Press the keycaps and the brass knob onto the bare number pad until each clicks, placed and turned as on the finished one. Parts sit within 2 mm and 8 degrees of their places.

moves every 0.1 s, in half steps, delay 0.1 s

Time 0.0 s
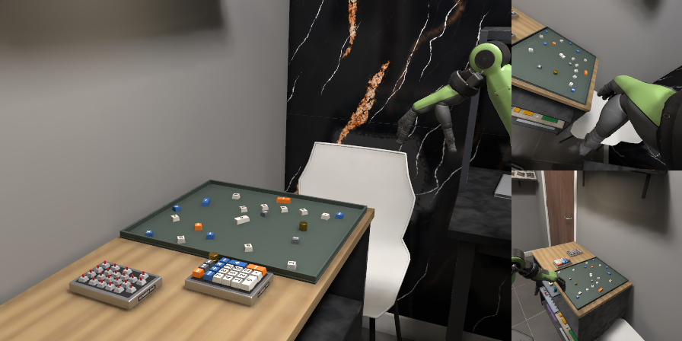C518 R597571533500600500421500561096t515488623i521606624m504606625r487607622e656576492

hold
Rm500498500
Ri498500500m500481499r500489501
Ri496500500m500456485r500458494
Ri495500500m502444462r502436467
Rm502457456r503448447
Ri498500500m502481468r502476456
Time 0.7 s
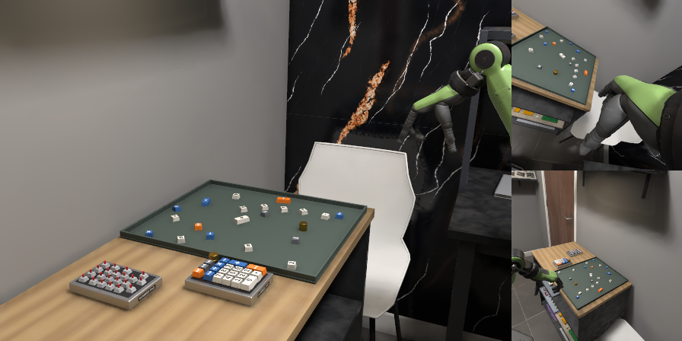C518 R597571533500600500421500561077t515488623i517605624m505553601r488551604e656576492

Rr501496478
Rm500499494r500499493
Rm500500495r500500495
B501500504
B504500513
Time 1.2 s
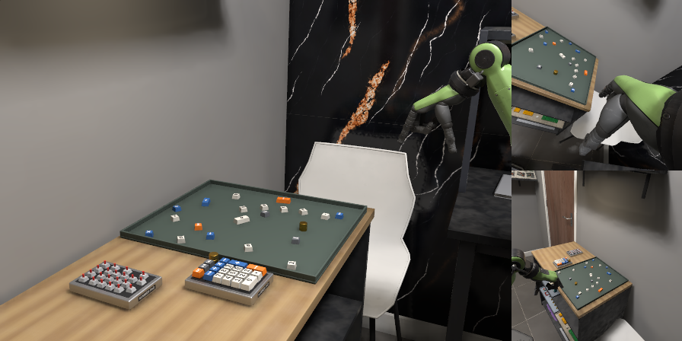C518 R597571533500600500421500561072t515488623i516605624m506543575r490540567e656576492

B507500526
B511500539
B514501551
R496500499 B517501561
B519501568
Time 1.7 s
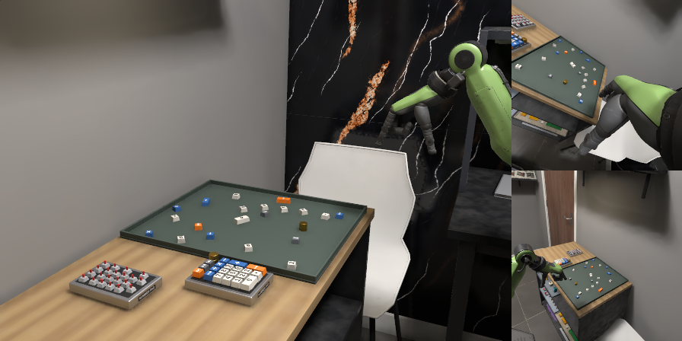C518 R581571528500600500413500550072t515488623i516605624m506544574r490540566e647576494

B521501573
B522502577
B522502579
B522502577
B521501572
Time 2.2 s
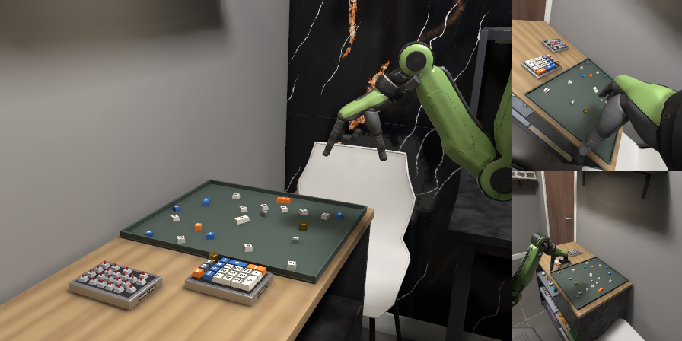C518 R550571510500600500403500524072t515488623i516605624m506544574r490540566e623576496

B519501566
B517501560
B514501551
B511501539
R503500500 B507500526
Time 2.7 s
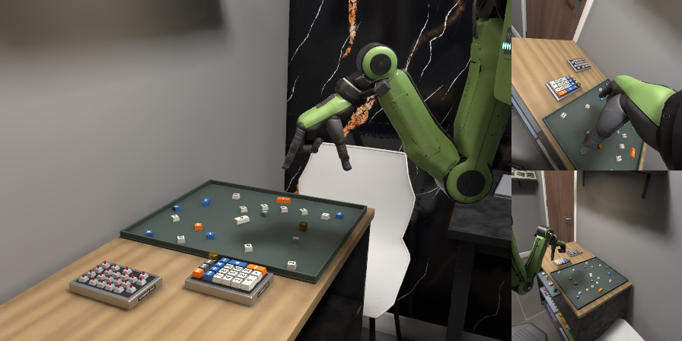C518 R529571490500600500400500502072t515488623i516605624m506544574r490540566e603576492

B504500512
R503500502 B502500507
B502500514
B504500527
R498500496 B507501541
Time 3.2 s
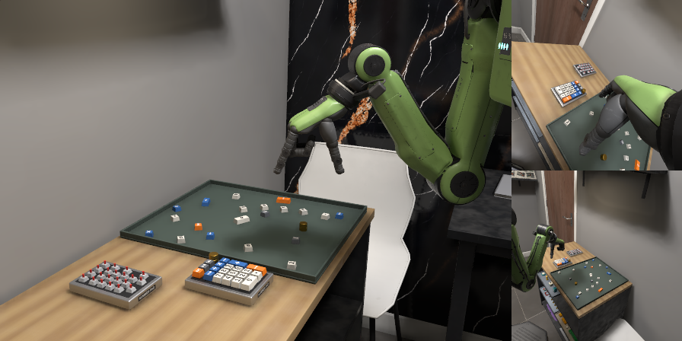C518 R526571484500600500400500496072t515488623i516605624m506544574r490540566e598576491

B509501552
B510501561
B512501569
B513501574
B513501577
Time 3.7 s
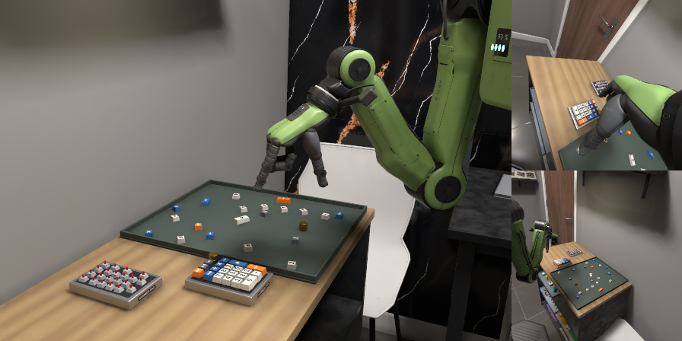C518 R515571460500600500403500475072t515488623i516605624m506544574r490540566e586576483

B513501577
B513501576
R501498498 B512501572
B510501565
B509501556
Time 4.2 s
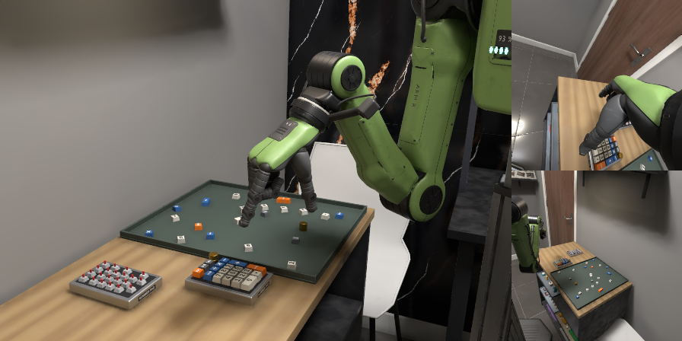C518 R509571428500600500414500449072t515488623i516605624m506544574r490540566e571576469

R502500501 B508501545
B506501533
B503501521
hold
hold
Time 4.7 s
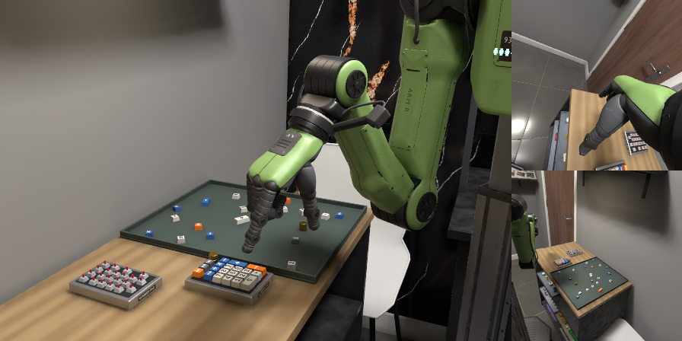C518 R510571412500600500421500438072t515488623i516605624m506544574r490540566e565576460

hold
R500500500
hold
hold
hold
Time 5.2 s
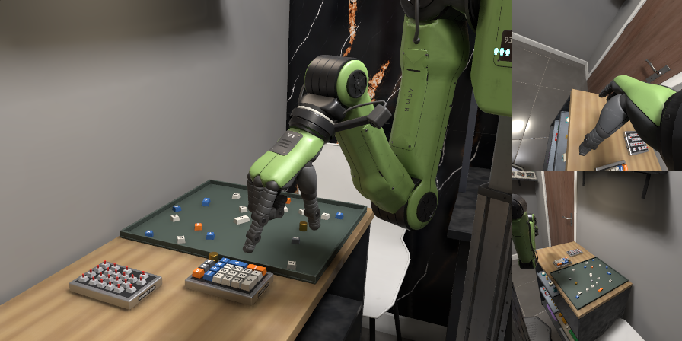C518 R510571412500600500421500438072t515488623i516605624m506544574r490540566e565576460

R500498500 B500500500
R500488500e500490500
R500472500e500472500
R500458500e498460499
R500448500e492456494
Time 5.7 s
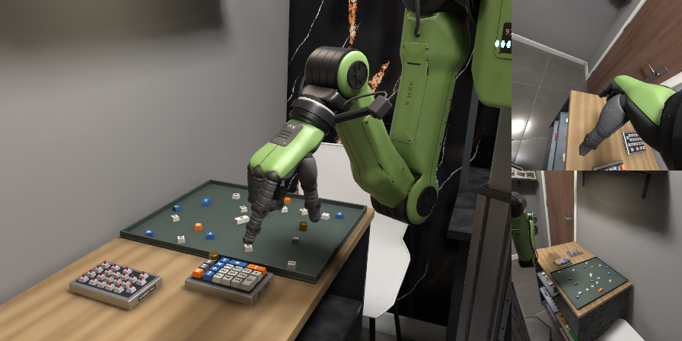C518 R510567413500600500421500438072t515488623i516605624m506544574r490540566e565574460

R500448500e492456494
R500454500e497456498
R500460500e502458501
R501466498e506460505
R501478498e514466508
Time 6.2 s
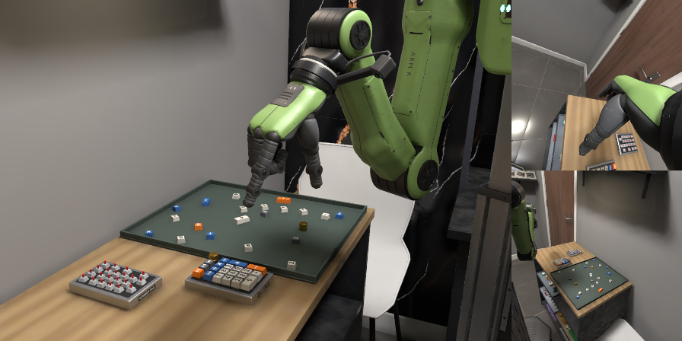C518 R510554413500600500421500438072t515488623i516605624m506544574r490540566e563562459

hold
hold
hold
hold
hold
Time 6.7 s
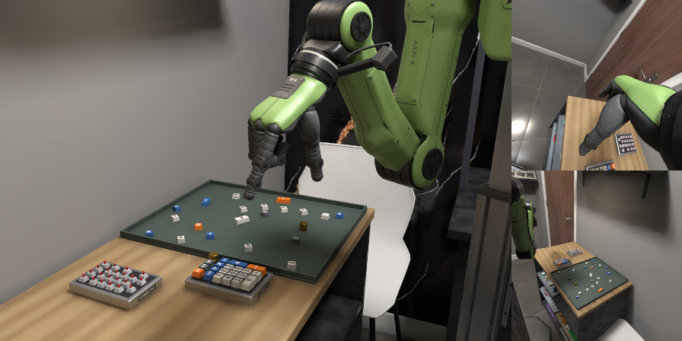C518 R510552412500600500421500438072t515488623i516605624m506544574r490540566e565558460

R495510519500510500500t500508501i499492501
R488524539502520501500t500512501i499489501
R482538562502528501500t500513501i500488501
R479548578502536501500t500513500i500487500
R479554588502538501500t500513500i500487500
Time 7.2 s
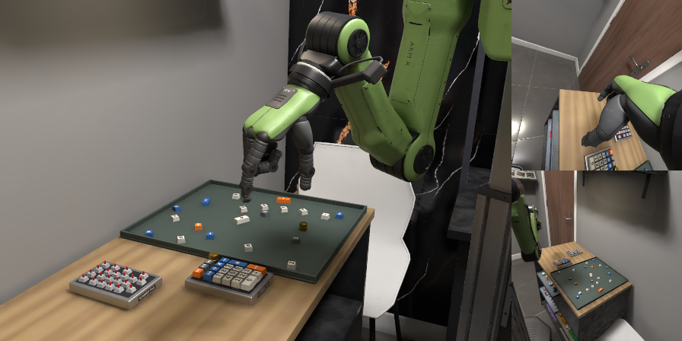C518 R507558422500600501412500452053t515500624i515593625m506544574r490540566e565558471

R478556592502540501500t500513500i500487500
R479558595502538501500t500513500i500487500
R477558597503538500500t500511500i500488500
R476556598503538500500t500509500i500488500
R475554597500538500500t500508500i500495500
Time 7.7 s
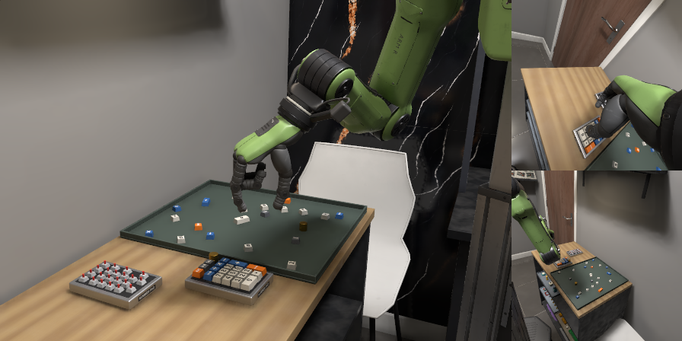C518 R502574446500600502401501485025t515519624i515573625m506543574r490540566e564548507

R475552597499538502500t500507500i500495500
R476548598498538503500t500503500i500497500
R478546600498538503500i500499500
R481546602498538503500t500509498i501490498m500500499r500500499
R484542604498536503500t500502500i500499500m500500501
